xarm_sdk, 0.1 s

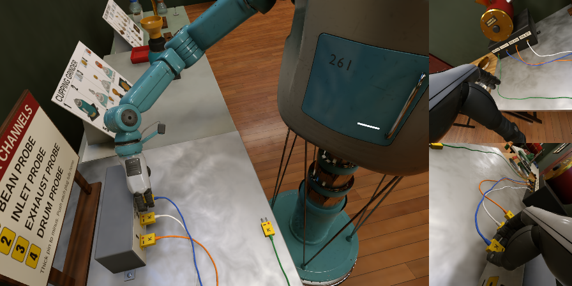R 509 -300 55, 5 -3 -100, 55 84 0, 21, tips 16 27 124, 22 63 126, 4 63 125. L 428 222 245, 0 0 -100, -100 0 0, 96, tips 15 12 123, 21 -106 124, 4 -106 125. Base. Camera 595 96 600, -46 -53 -72, -69 72 -9
right.set_servo_cartesian([508.6, -299.8, 54.5, 179.8, 3.5, 146.8])
right.set_gripper_position(187)
right.move_thumb(15.9, 26.7, 124.0)
right.move_index(21.5, 62.9, 125.6)
right.move_middle(4.1, 62.9, 125.5)
left.set_servo_cartesian([427.8, 221.7, 245.3, -180.0, 0.0, -90.0])
left.set_gripper_position(850)
left.move_thumb(15.2, 12.0, 123.1)
left.move_index(21.2, -105.7, 124.2)
left.move_middle(4.1, -106.2, 125.3)
base.move(0.0, 0.0, 0.0)

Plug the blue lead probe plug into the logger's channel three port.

right.set_servo_cartesian([505.3, -295.9, 65.5, 180.0, 3.8, 146.8])
right.set_gripper_position(203)
right.move_thumb(14.9, 25.8, 124.0)
right.move_index(21.5, 64.9, 125.6)
right.move_middle(4.1, 64.9, 125.5)
left.set_servo_cartesian([427.8, 221.2, 245.1, -180.0, 0.0, -90.0])
